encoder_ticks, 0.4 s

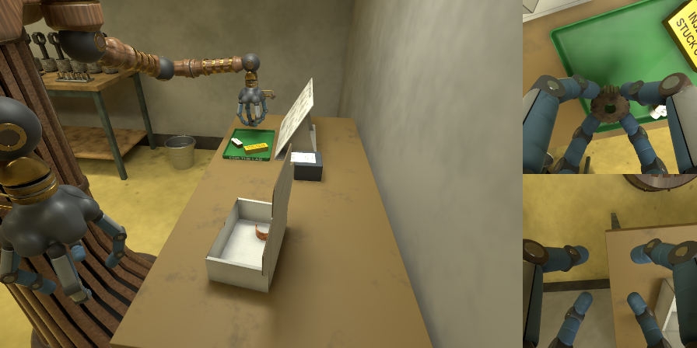R joints 80 75 -85 141 84 -105 15, 437 -333 228, 0 0 -100, 71 70 0, 80, tips 0 -50 179, 49 0 178, 0 50 179, -49 0 179. L joints 94 66 -84 93 67 -96 121, 506 717 92, 0 0 -100, 56 -83 0, 44, tips 0 32 177, 31 0 177, 0 -31 177, -32 0 177. Torso joints 344. Base. Camera 831 -591 659, -18 82 -55, 98 21 -1
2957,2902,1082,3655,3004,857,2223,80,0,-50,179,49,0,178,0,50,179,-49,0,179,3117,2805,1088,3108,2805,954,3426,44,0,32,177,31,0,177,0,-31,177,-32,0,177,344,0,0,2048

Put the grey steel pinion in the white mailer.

2956,2902,1084,3655,3005,857,2223,79,0,-50,179,50,0,178,0,49,179,-49,0,179,3095,2803,1081,3221,2824,920,3456,29,0,21,171,12,-1,168,0,-12,168,-13,0,168,343,0,0,2048
